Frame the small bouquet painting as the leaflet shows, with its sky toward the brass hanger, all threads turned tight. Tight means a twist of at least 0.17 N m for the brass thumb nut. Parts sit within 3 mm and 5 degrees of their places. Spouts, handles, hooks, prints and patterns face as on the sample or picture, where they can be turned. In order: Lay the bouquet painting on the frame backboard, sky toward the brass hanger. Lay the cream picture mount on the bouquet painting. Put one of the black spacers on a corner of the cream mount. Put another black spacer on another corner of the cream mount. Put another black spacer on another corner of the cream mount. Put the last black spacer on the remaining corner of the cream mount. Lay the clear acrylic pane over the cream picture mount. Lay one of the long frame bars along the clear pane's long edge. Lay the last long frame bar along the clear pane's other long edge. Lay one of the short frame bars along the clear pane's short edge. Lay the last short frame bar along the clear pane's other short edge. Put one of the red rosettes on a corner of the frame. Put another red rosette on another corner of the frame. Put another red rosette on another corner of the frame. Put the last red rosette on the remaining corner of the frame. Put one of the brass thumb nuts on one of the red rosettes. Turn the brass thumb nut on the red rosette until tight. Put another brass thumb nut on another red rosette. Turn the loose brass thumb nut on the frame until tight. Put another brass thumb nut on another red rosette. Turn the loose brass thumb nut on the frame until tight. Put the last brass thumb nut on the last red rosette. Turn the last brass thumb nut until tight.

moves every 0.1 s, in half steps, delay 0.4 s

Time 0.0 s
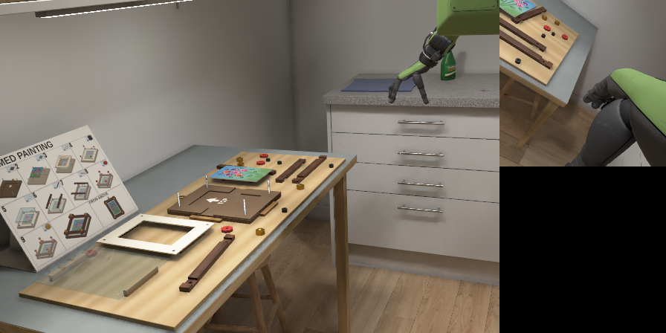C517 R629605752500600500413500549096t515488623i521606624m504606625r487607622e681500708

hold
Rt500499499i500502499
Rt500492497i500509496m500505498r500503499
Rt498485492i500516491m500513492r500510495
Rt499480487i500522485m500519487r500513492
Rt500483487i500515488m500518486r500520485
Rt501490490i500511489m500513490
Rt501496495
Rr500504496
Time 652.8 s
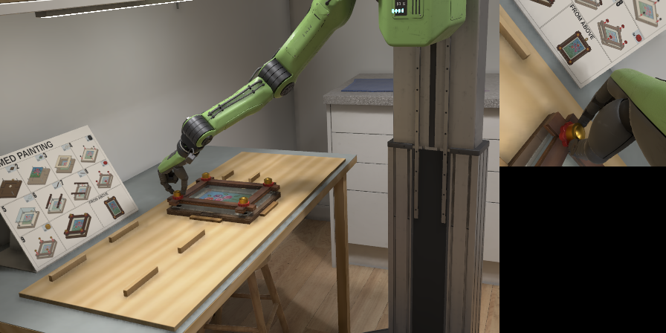C517 R436638656509596527405500531008t515530624i516563625m506543572r490540564e514565673

R503498500497514503500t504520494m500500497r500501497
R503498500497514503500
R501498501499512501500m500500497r500501498
R501498499497512500500
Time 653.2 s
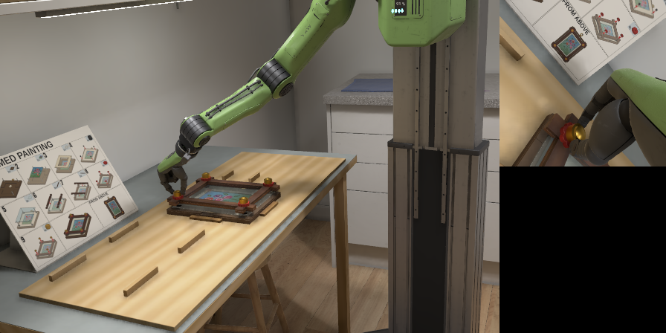C517 R436638656511596525408500540009t514529624i516562625m506543568r490540560e513564671

R501498499497514500500m500501497r500501498
R503498500499514501500
R503498500499514501500
R500498500497514503500
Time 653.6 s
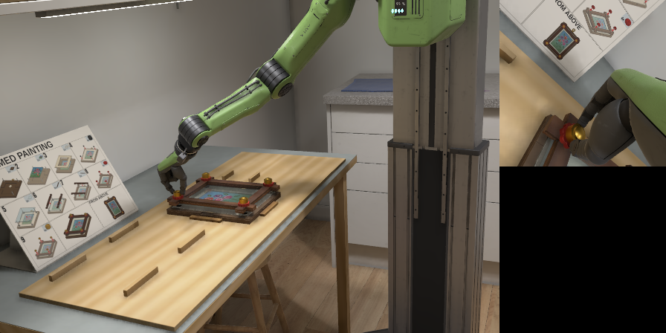C517 R436638656511597522412500548008t514530624i516562625m506544565r490541558e512564670

R501496499497514503500t506520493m500501499r500501500
R501496499499514501500
R501498499499514501500
R499496496497512503500
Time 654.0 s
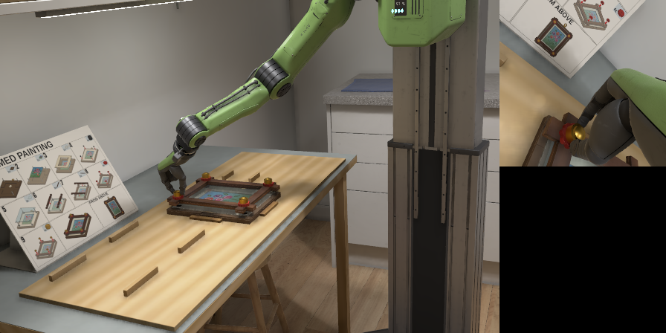C517 R436638656512597519417500556009t513529624i516562625m506544563r490542556e512564668

R497496497499508501500
hold
hold
R497496494500498500500t504515496i501487496
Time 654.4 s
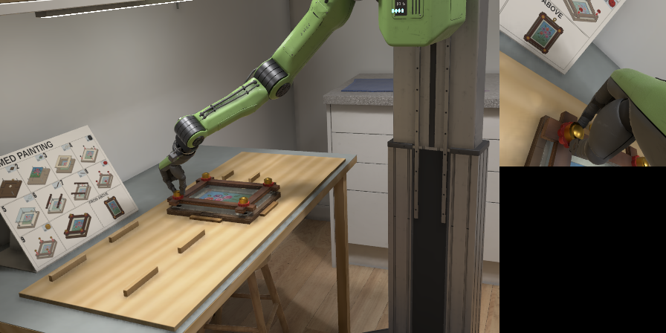C517 R436638656513598516423500564008t515530624i516562625m506545562r490543556e511564666

R497494494500496500500t501505499i500496499
R497490494501490499500t500499500i500501500
R497484494506484497500t500498500i500502500
R497478494508476494500t501496500i501503500
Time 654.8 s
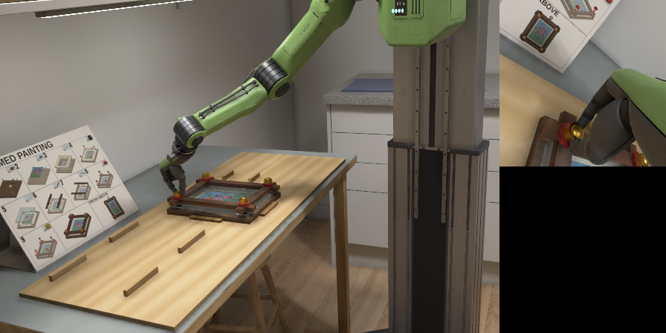C517 R436638656513598516424500565008t515530624i516562625m506545562r490543556e511564666

R500478497511470494500t500493500i500507500m500500502r500499501
R501486499507480496500t501495500m500497504r500499505
Rt500497500m500498507r500497507
R499500499500498500500m500498508r500498507
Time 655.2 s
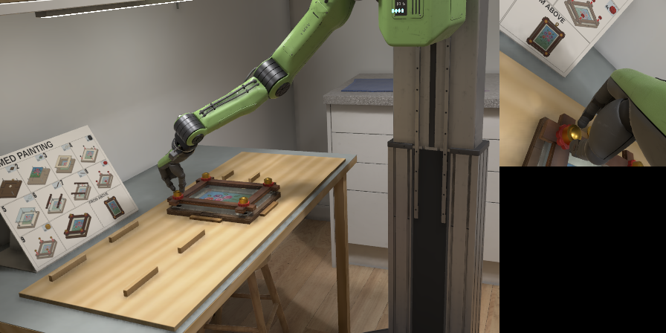C517 R436635656514597521417499556011t514528624i516564625m506545562r490543556e511563668

Rm500500506r500499505
Rm500501505r500500503
Rm500500501
Rt500496501i500505501m500500504
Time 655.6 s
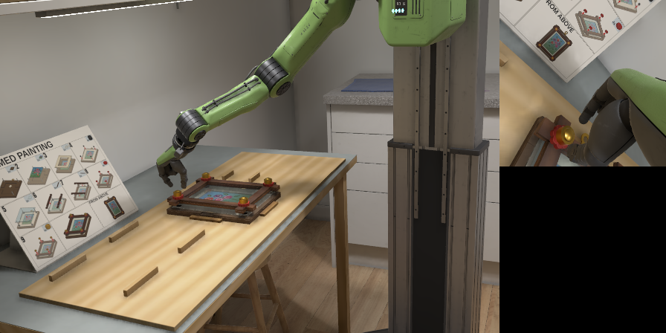C517 R436633656513596525412499548018t515523624i515570625m506543569r490540563e511563670

Rt500486502i502517502m499503521
Rt500474501i505528501m498523544
Rt501471498i506527498m499555547
Rt500477497i506519497m501555531
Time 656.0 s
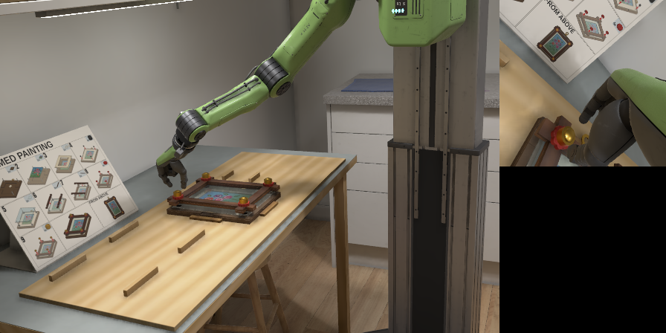C517 R436633656513596525412499548020t515523624i516571626m506543573r490540566e511563670

Rm502539510
Rt500495499m502519500
Ri501504499
Rt500504501i501497500m500496499
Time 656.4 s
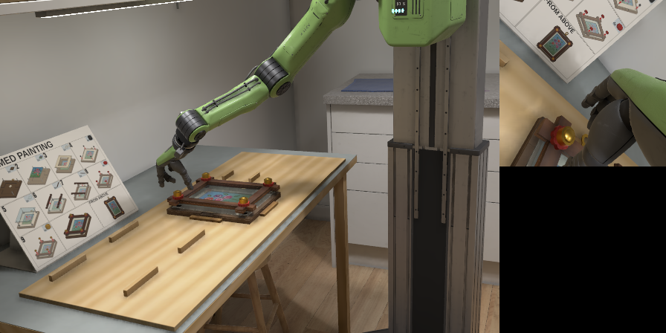C517 R436633656513596525412499548086t515493624i521600626m505588625r490540566e511563670

Rt500511502i501488501m500489500
Rt500511501i500487500m500488500
Rt500513500i500489500m500488500
Rt500510500i500490500m500488500
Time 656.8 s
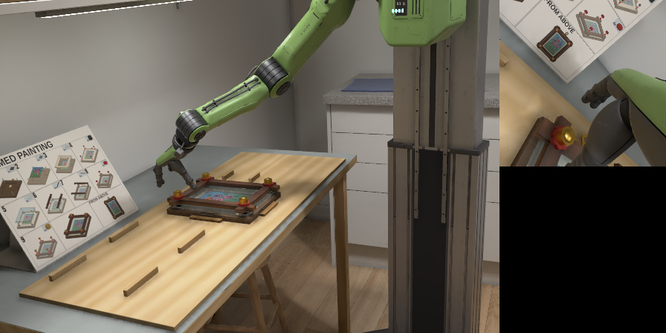C517 R436633656513596525412499548096t515489623i523604625m507605625r490540566e511563670

Rt500511500i500488500m500488500
Rt500512500i500489500m500488500
Rt500511500i500489500m500488500
Rt500510500i500489500m500488500
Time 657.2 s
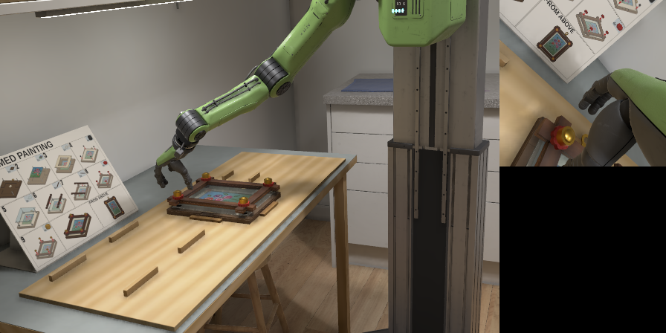C517 R436633656513596525412499548070t515504624i524588626m506588625r490540566e511563670

Rt500510500i500495500m500495500
Rt500501500m500499500
Rt500505499i500496499m500496499
Rt500502500i500498500m500498500
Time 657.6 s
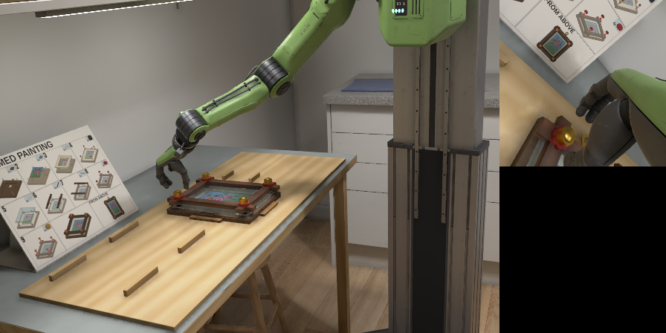C517 R436633656513596525412499548042t515517625i524574626m506573625r490540566e511563670

Rt500507499i500497499m500497499
Rt501516497i499493499m500494498r500500497
Rt500503500i500498500m500498500r500500501
Rt500497501i500502501m500502501r500500501
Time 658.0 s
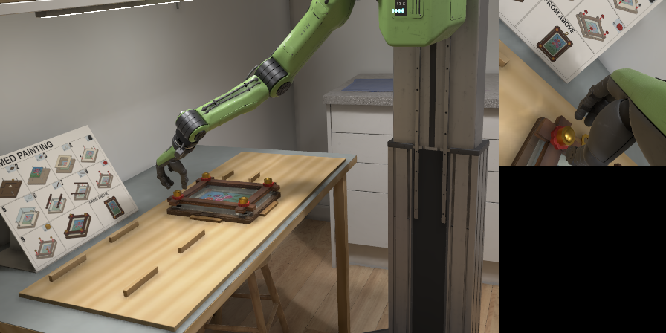C517 R436633656513596525412499548032t515522624i524569625m506569625r490540566e511563670

hold
hold
hold
hold
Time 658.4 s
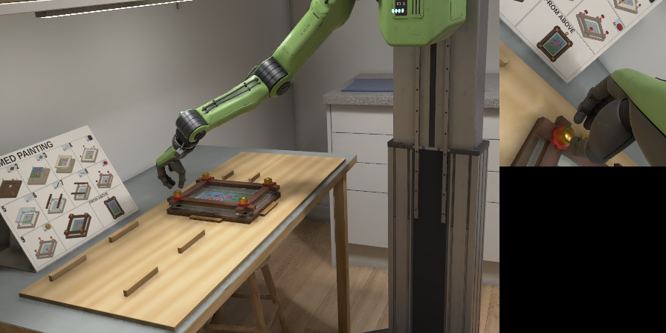C517 R436633656513596525412499548023t515529624i523567625m506567625r490540566e511563670

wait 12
R501502499
R503504500499500501500
R501508501
R500508500499500501500
R500510500497500500500
R500512500497500500500
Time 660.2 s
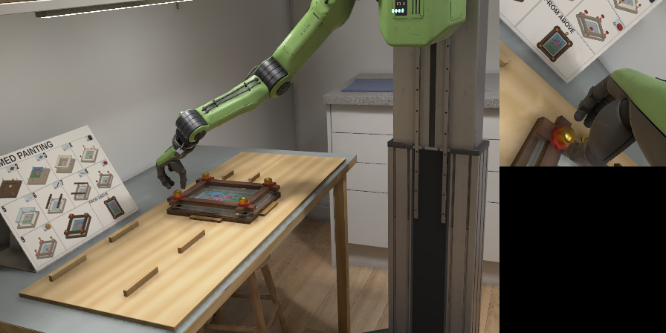C517 R436633656513596525412499548029t515525625i524569626m506569625r490540566e512564670

R500514500496500501500
R500510500
R501506501
hold
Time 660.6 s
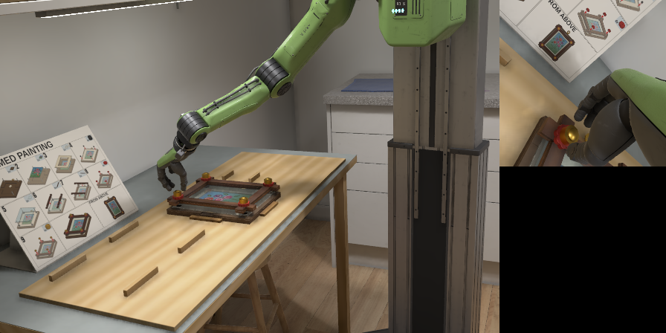C517 R436636656512596524412500548029t515525625i524569626m506569625r490540566e512564670

hold
hold
Rt500506500i500494500m500495500
R500502500
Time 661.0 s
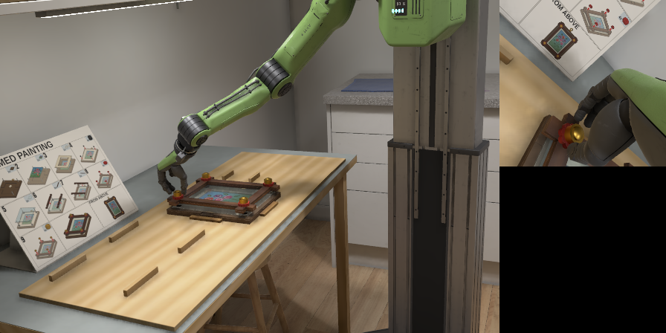C517 R436637656512597522412500548029t515525625i524569626m506569625r490540566e512564670

Rt500506500i500494500m500495500
Rt500500499i500494500m500495500
Ri500494500m500495500
R500500500i500499500m500495500
Ri500500499m500495500
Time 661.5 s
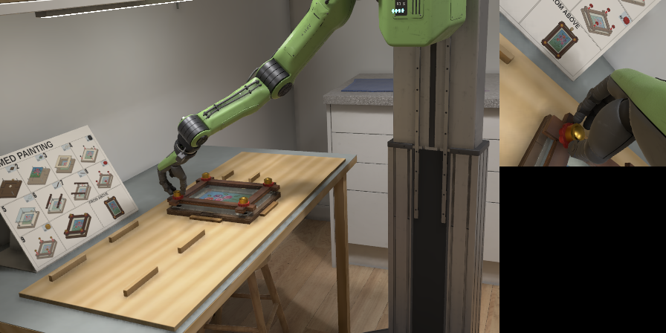C517 R436638656512597522412500548021t515529625i524564626m506565625r490540566e512564669

Rt500500501i500498499m500499500
Rt501509498i499491498m500496498r500500499
Rt502516496i498488497m499493496r500500497
R501500499500502500500t502520494i498486496m499490495
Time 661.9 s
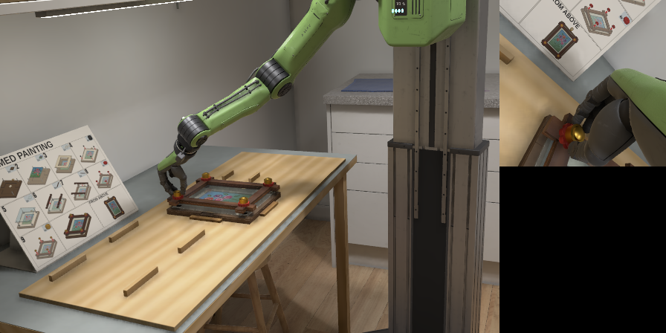C517 R436638656512597522412500548019t515527624i524563626m507560626r490540566e512564669

R503500500497512503500t502521493i497485495m499490495r500500497
R503500500494522503500t502522492r500500497
R503500500494526503500t503522492i497485494
R503502500496526501500r500500497
